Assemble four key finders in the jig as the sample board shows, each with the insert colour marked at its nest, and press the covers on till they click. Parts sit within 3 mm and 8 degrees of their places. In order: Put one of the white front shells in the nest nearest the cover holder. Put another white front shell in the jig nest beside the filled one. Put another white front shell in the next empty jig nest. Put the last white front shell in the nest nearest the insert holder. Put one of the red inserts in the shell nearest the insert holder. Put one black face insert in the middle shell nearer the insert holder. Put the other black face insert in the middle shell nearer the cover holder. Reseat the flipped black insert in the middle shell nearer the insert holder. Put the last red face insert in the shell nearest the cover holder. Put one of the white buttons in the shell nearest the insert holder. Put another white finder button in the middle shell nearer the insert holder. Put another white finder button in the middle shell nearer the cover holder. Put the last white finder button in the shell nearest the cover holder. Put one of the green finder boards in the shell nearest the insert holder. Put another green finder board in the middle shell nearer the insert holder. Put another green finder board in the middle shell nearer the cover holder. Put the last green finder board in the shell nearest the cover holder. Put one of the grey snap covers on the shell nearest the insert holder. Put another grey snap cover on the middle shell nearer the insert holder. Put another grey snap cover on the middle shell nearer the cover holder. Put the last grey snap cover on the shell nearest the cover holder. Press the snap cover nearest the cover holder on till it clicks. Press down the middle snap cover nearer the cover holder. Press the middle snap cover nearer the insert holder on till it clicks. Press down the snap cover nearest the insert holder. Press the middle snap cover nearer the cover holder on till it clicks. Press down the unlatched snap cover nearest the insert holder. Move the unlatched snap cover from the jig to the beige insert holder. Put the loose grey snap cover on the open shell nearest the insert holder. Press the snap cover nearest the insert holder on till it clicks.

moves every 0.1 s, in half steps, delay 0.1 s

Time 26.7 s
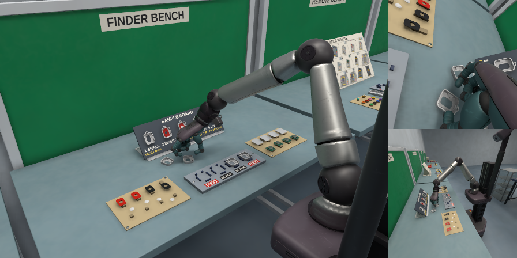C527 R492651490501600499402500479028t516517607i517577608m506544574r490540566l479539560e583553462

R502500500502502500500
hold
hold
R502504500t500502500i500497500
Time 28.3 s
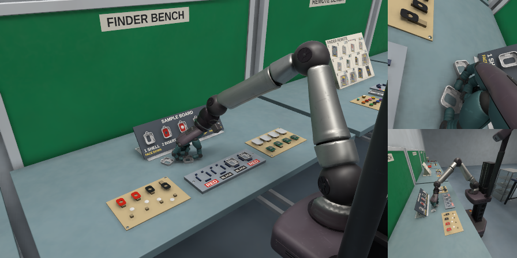C527 R491656490500600500402500481020t517522607i517570608m506544574r490540566l479539560e582555464

Rt500500499i500498499m500500499r500500499l500500499
Rt500502499i500497499m500500497r500500497l501500497
R502496500t500504499i500496499
R502484498500498500500m500500497r500500497
R507470495500494500500t500503499i501495499m500500497r500500497l501500497
R528454478500482500500m500500497
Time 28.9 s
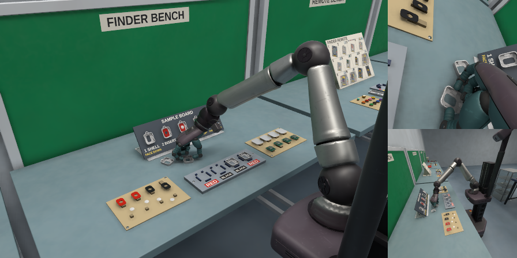C527 R491656490500600500402500481020t517522606i517570608m506544571r490540563l479539557e582554463

R555446458500472502500m500500497r500500497
R585452434500462500500m500500497r500501497l500501498
R603464421500458500500
R610480416500456500500m500500497
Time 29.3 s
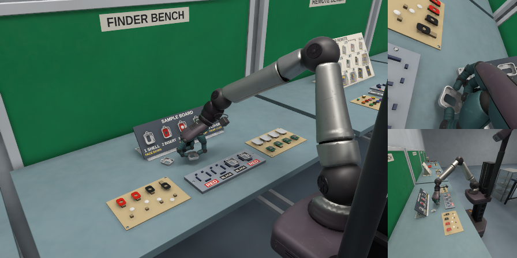C527 R498648485500600500405500470019t517522607i517570608m506544567r490540560l479539554e588550459

R604494419498456500500m500501498r500501499l500501499
R585504434498460500500
R562512451498466500500
R537510471498476500500r499501499
